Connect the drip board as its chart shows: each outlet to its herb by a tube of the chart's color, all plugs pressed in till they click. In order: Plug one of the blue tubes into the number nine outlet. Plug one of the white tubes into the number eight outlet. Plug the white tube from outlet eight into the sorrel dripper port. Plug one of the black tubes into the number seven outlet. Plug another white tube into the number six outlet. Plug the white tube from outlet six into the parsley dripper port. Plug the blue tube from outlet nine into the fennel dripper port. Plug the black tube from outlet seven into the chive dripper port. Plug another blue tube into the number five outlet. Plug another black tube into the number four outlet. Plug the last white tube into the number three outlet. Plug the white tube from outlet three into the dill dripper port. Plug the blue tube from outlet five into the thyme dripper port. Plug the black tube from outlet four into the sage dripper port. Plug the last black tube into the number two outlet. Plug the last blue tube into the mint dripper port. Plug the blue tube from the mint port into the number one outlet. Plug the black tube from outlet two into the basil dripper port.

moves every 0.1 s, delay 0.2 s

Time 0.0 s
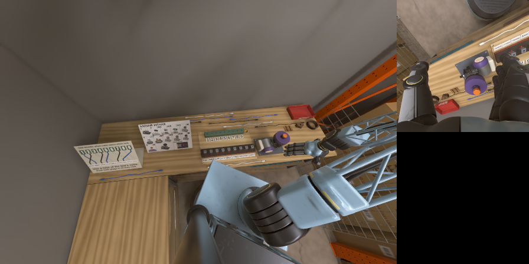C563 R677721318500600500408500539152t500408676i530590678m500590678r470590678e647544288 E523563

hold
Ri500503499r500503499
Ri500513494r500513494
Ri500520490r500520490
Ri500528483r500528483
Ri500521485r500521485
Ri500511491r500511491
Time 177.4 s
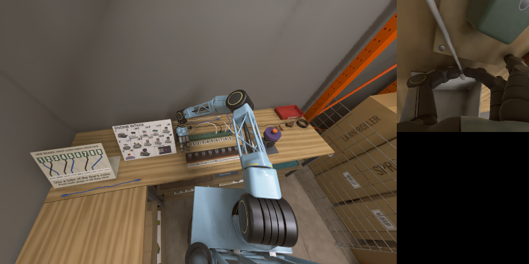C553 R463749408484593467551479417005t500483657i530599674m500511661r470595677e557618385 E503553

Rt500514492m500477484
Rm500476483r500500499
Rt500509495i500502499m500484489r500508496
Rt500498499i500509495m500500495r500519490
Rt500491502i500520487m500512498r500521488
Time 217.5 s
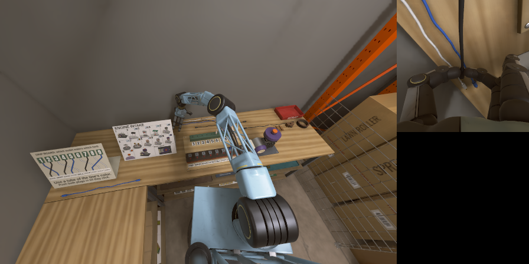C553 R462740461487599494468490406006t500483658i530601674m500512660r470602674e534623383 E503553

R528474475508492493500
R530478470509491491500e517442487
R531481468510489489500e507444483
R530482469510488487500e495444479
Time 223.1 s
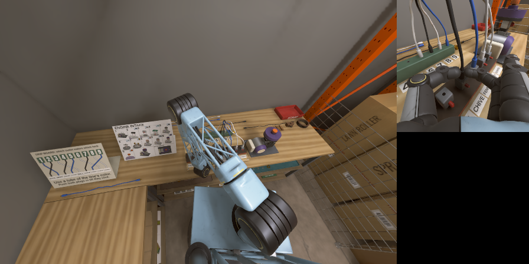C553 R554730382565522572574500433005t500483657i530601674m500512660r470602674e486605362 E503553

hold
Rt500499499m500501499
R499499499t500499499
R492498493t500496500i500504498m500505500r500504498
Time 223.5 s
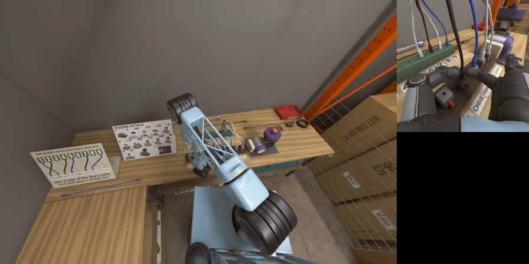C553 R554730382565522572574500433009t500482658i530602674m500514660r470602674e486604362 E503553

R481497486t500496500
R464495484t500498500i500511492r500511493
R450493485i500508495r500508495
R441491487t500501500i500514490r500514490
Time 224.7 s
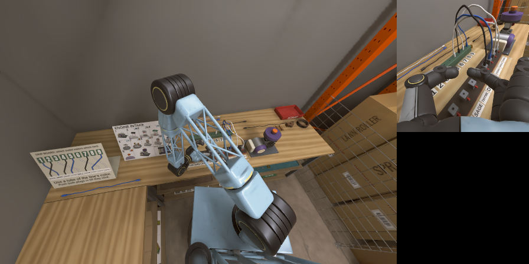C553 R516705377562531572571515431016t500479657i530620661m500519660r470624657e482572345 E503553

R503462532502504517500
R500462535502505518500
R498462537503506520500
R492463543503508523500
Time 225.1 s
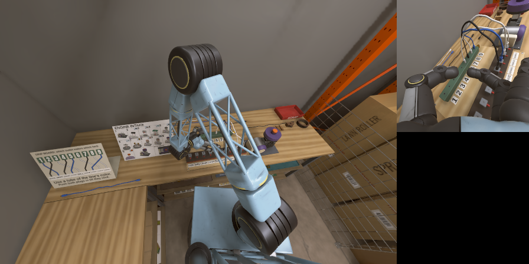C553 R516686392557545569558537427016t500479657i530624657m500519660r470625657e506543339 E503553

R486464550502510526500
R478469553502512528500
R471475554501514528500
R464483554500515528500
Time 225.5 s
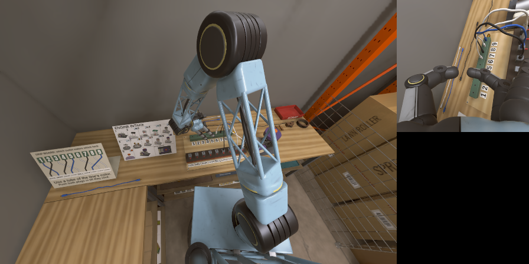C553 R511673410549560563533554423016t500479657i530625657m500519660r470625657e521531333 E503553

R461490553499516528500
R458496551498518528500
R456500550497519527500
R454506548496520526500
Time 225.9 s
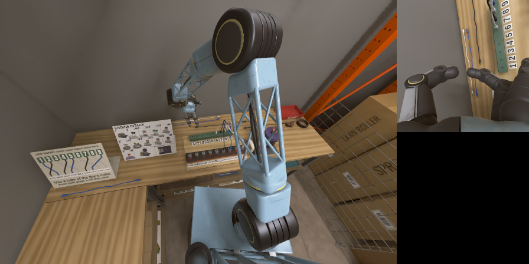C553 R495667433535578552489559420016t500479657i530625657m500519660r470625657e530531336 E503553

R453512545495521525500
R452520539495521523500
R453527532494520521500
R453536524493520519500
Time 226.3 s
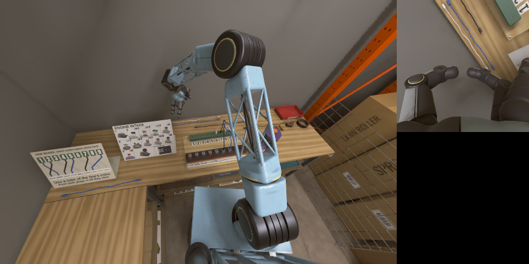C553 R472671454516592536440538430016t500479657i530625657m500519660r470625657e530550356 E503553

R455544518491520518500
R457551511491520517500
R460555505491519515500
R460557500491517513500
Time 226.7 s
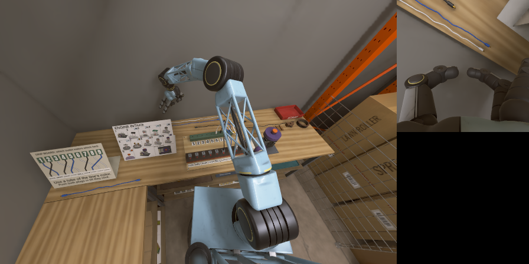C553 R455685462502597523416514447016t500479657i530625657m500519660r470625657e526568367 E503553

R462559499491516511500
R466559498492514510500
R471558497493512508500
R480553497495508505500
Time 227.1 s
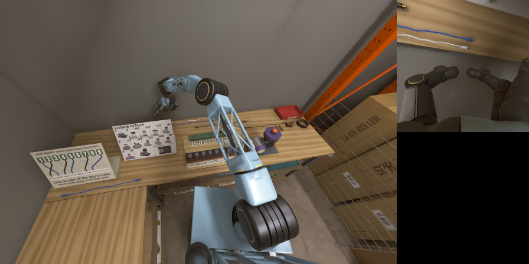C553 R438708463489599511405493471016t500479657i530625657m500519660r470625657e518594375 E503553

R487547496497504503500e494546504
R494537497e502536504
R500528498e503525503
R500518498
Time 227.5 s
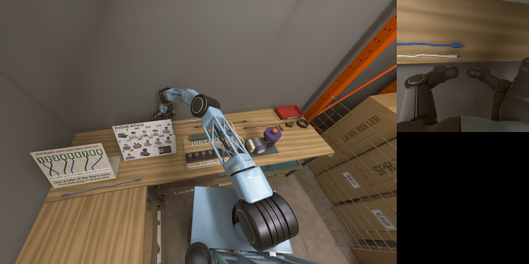C553 R430729463484599505403485482016t500479657i530625657m500519660r470625657e512617377 E503553

hold
hold
hold
hold
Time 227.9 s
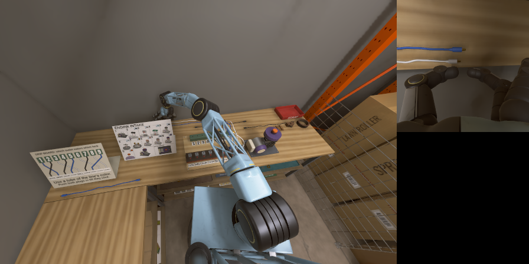C553 R430734463483598506403485482016t500479657i530625657m500519660r470625657e512624378 E503553

R501503500
R504511500
R507521500
R507527500500501500500
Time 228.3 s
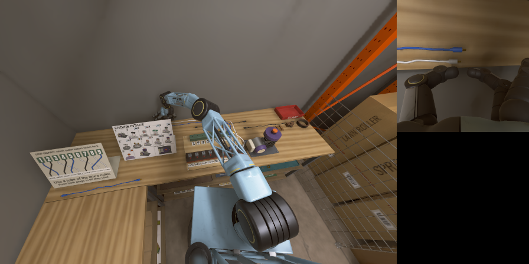C553 R430735463483598506403485482016t500479657i530625657m500519660r470625657e512624378 E503553

R505528500
R502523500
R501517498
R502509489
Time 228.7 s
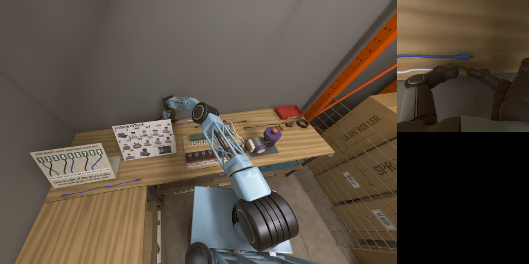C553 R433747463484598505403485483016t500479657i530625657m500519660r470625657e513631378 E503553

R504503479
R505499475
R505499476
R503500485
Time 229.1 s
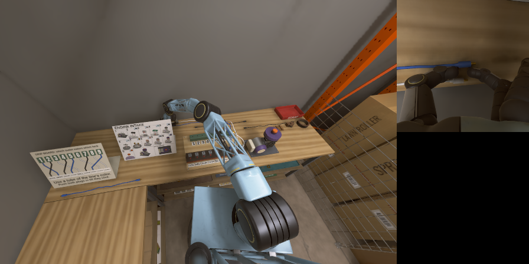C553 R434750457483598506403485483016t500479657i530625657m500519660r470625657e515629379 E503553

hold
hold
hold
hold
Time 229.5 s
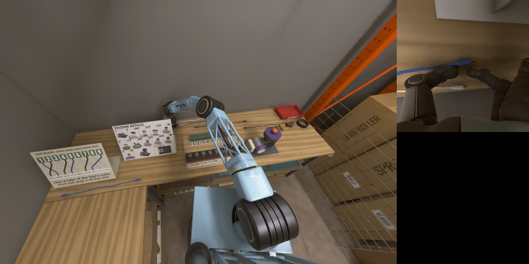C553 R435750452483598506403485483016t500479657i530625657m500519660r470625657e519622380 E503553

R501482500t500498500m500502500
R503464501500498500500t500495500m500505500
R511457506500487501500
R520464510500474501500
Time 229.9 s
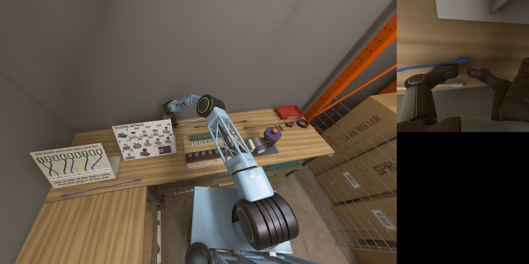C553 R435745452483598506403485482018t500478657i530625657m500519660r470625657e520620380 E503553

R525477514500466501500e534510509
R525487514501464502500e538528510
R525494513501465503500e532532508
R524494513501466504500e522524504
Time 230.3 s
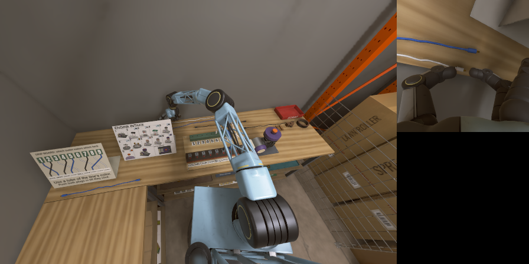C553 R443732456481598500418484446026t500474657i530625657m500523660r470625657e531615382 E503553

R517490508502466504500e514515502
R510487502503465505500
R498487495503464506500
R487490488503463507500
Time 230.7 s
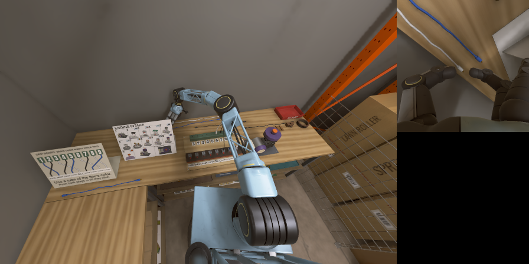C553 R451729460477597492458482411026t500474657i530625657m500523660r470625657e542626385 E503553

R477492484504462508500
R474494482505463509500
R475506483504468508500
R478521485503474507500
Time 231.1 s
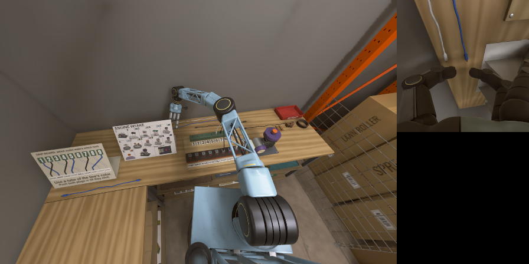C553 R445724455473595483515486402026t500474657i530625657m500523660r470625657e541629385 E503553

R485530490502484505500
R493529496
R499519499
R500509499
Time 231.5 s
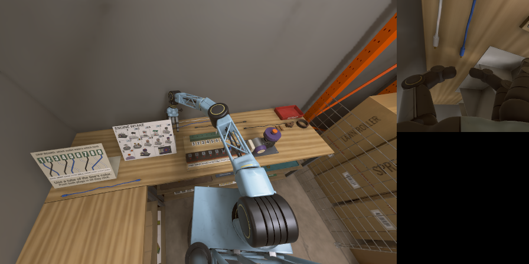C553 R437733449471593477547493412026t500474657i530625657m500523660r470625657e534638383 E503553

R500502500500500500500
hold
hold
hold
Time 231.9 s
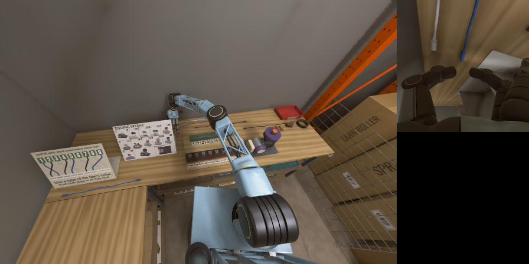C553 R437737449471593477547493412026t500474657i530625657m500523660r470625657e532642382 E503553

R501499500
hold
hold
R501499500
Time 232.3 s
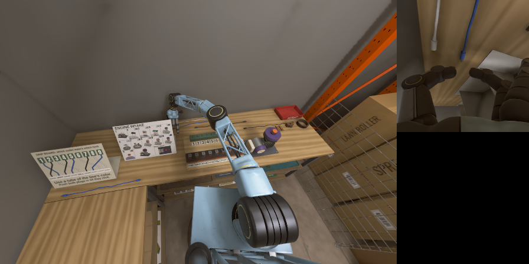C553 R437737449471593477546493412026t500474657i530625657m500523660r470625657e532642382 E503553

hold
hold
hold
R500513498
R500527496500499499500
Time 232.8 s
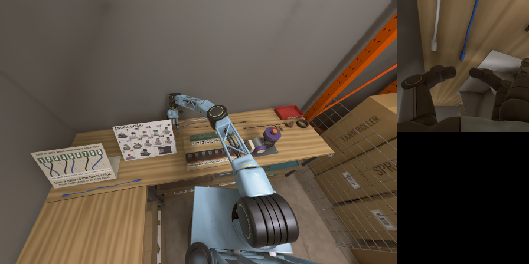C553 R437737449471593477546493412026t500474657i530625657m500523660r470625657e532641382 E503553

R499533496501498499500
R499529498
R500522499
R501516500
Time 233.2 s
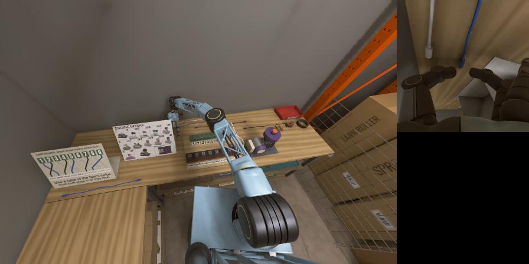C553 R437746448472593477548493412026t500474657i530625657m500523660r470625657e530647381 E503553

R500508500
Rt500499502
hold
hold
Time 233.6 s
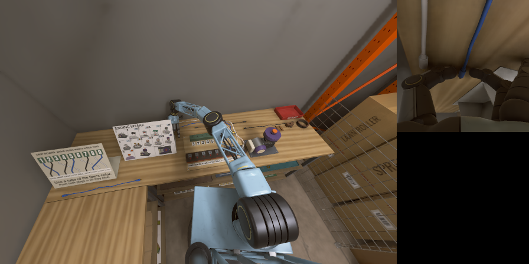C553 R437753448472593478548494413025t500475656i530625657m500523660r470625657e527651380 E503553

Rt500503502m500497500
Rt500504502m500495500
Rm500495500
Rt500503501m500495500
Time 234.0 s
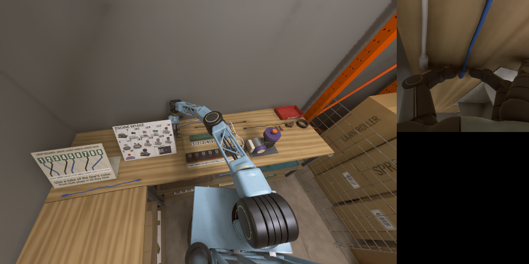C553 R437753448472593478548494412024t500476657i530625657m500523660r470625657e527651380 E503553

Rt500502501m500495500
Rt500502501m500495500
Rt500503501m500495500
Rt500503501m500495500
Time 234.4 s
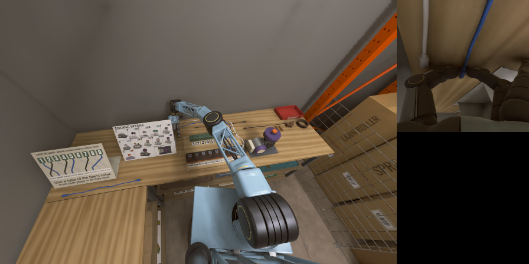C553 R437753448472593478548494412015t500479657i530625657m500517660r470625657e527651380 E503553

Rt500499501m500499500
Rt500504498i500497502m500491495r500498501
Rt500510494i500494505m500482488r500495504
Rt500515492i500493506m500477484r500493506
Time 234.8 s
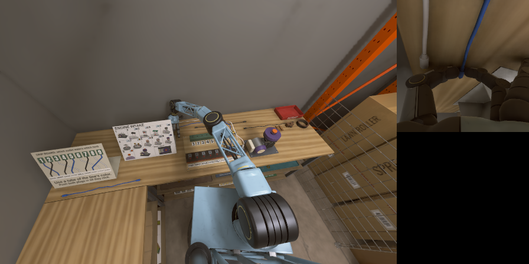C553 R437752448472593478548494412009t500480657i530625657m500513661r470625657e527651380 E503553

R501503499i500492506m500479486r500492506
Rt500516492m500477485r500492506
Ri500492506r500492506
Ri500492506r500492505
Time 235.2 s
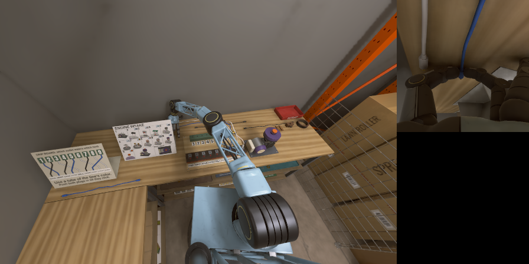C553 R437753448472593478548493413007t500481656i530621660m500511659r470618663e527651380 E503553

Rr500492505
Ri500492506r500492505
Rr500492505
hold
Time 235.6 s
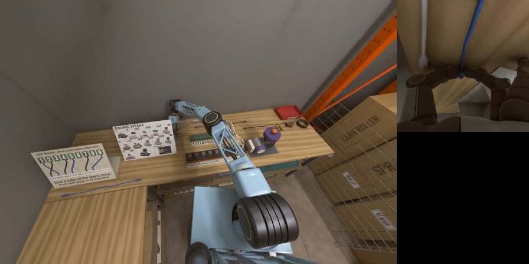C553 R437752448473593477548493412006t500482657i530619661m500511659r470607670e526651380 E503553

hold
hold
R499503500
R499500500
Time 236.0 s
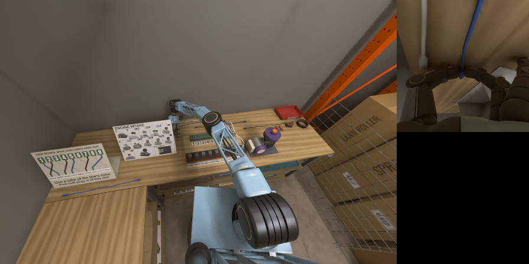C553 R437752448473593477548492413006t500482657i530619662m500511659r470599675e526651380 E503553

R499496500
R499491500i500492506r500499500
R499484500i500492505
R500478500t500514492i500492505m500478486r500499500
R501481500t500511494i500492505m500483490r500496502
